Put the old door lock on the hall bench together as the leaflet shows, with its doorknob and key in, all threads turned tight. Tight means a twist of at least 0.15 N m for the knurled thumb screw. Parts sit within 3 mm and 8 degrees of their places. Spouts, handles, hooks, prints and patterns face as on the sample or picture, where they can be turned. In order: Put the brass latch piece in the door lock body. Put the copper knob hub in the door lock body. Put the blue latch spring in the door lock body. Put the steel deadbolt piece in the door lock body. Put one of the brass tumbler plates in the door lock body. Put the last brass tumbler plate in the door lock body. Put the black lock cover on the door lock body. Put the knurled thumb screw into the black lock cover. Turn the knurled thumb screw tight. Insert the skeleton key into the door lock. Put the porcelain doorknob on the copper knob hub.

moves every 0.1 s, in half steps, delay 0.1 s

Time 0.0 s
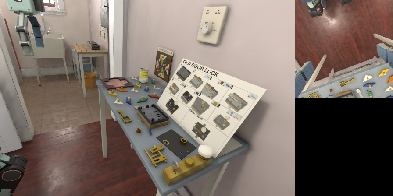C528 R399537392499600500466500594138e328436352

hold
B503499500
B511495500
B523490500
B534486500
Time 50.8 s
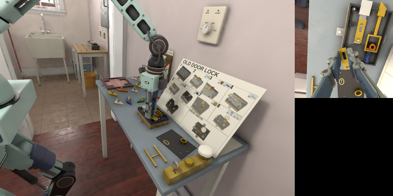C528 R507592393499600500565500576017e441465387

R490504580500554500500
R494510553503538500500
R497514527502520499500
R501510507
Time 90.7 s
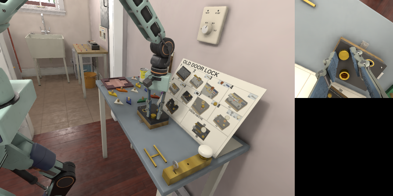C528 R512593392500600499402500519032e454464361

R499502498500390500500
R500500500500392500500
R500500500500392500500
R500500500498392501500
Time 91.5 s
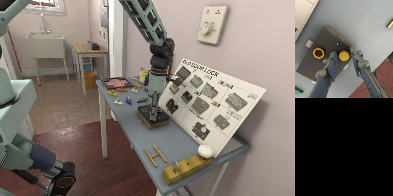C528 R511593392499600500492500400032e460469346

R500500500500392500500
R498500501498398501500
R500500500500438500500
R500502500500478500500
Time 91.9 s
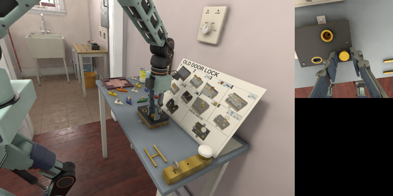C528 R511593392499600499563500422032e463473339

hold
hold
hold
R500500500500502500468
hold
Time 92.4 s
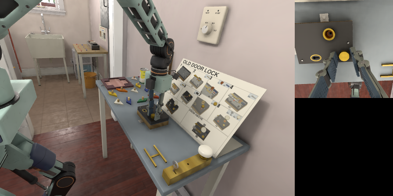C528 R511593392499600500566500425032e463473338

hold
hold
hold
hold
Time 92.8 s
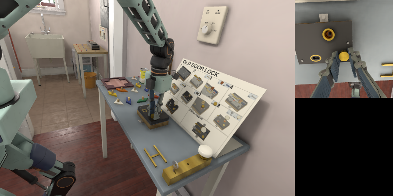C528 R511593392499600499565500424022e463473338

R500500500501506502500
R500500500500546500500
R500500500500588500500
R500498500502606499500
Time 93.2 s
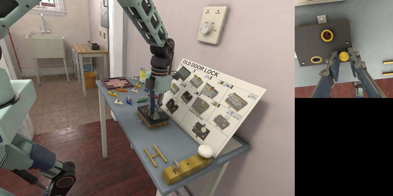C528 R511593392499600500560500420021e463473339

R498498501502606499500
R498498501500610500500
R498498501500610500500
R498498501500608500500
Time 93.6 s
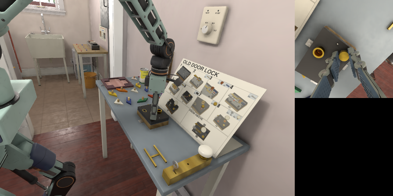C528 R512593391499600500485500401021e460469346

R498498501502608499500
R500498503502610499500
R500498503500610500500
R500498503500608500500
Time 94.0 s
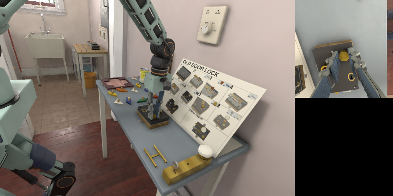C528 R512593391499600500411499454021e457466354

R500498503502608499500
R501498504502608499500
R501498504500610500500
R501498504500610500500
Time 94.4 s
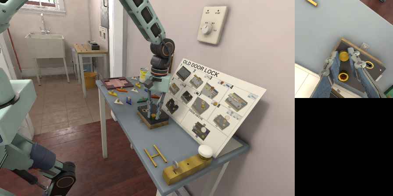C528 R511593391499600500406499534021e454464361

R503498503500610500500
R503498503502608499500
R503498503500608497500
R503498503499608498500
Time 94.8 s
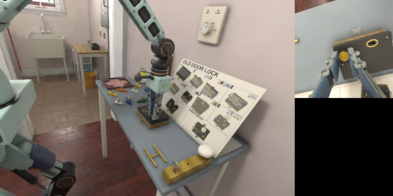C528 R511594391499600500463500593021e451464368

R503498503500610500500
R503498503502610499500
R501498502499608498500
R501498502499610498500
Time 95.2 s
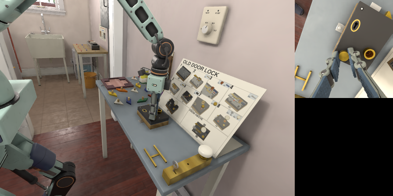C528 R512593391499600500543501590021e448464376

R503498500500610500500
R503498500500610500500
R501498502499610498500
R500498500499608498500
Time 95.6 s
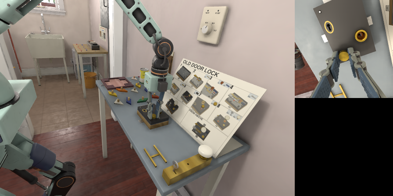C528 R512593391499600500596501528021e445466383

R500498500500610500500
R500498500500610500500
R500498500500610500500e483518541
R499500498500610500500
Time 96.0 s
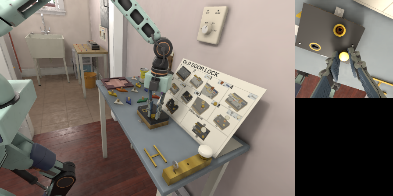C528 R512593391499600500591500458022e443469391

R499500498500604500500
R497502500500566500500
R498502501500524500500
hold
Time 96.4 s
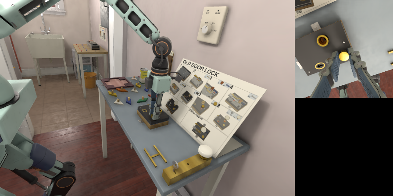C528 R512593391500600500534500406022e440472398

hold
R498502501498544501500
R498502501500580500500
R498502501500560500500
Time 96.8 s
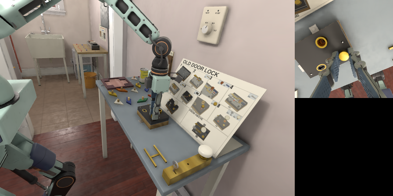C528 R512593391500600500519500402022e439473399

hold
hold
hold
R498502501500502500511
hold
